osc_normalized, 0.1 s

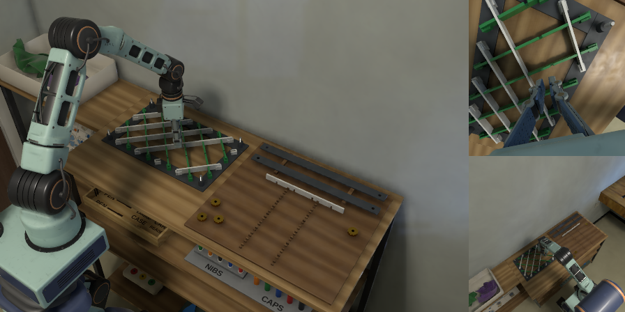R 546 23 79, 1 0 -100, -80 -60 -1, 12. Base. Camera -388 -826 1147, 61 41 -67, 55 -83 0

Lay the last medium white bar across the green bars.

[0.029, -0.153, 0.001, 0.002, 0.000, -0.065, 0.83, 0.000, 0.000, 0.000]
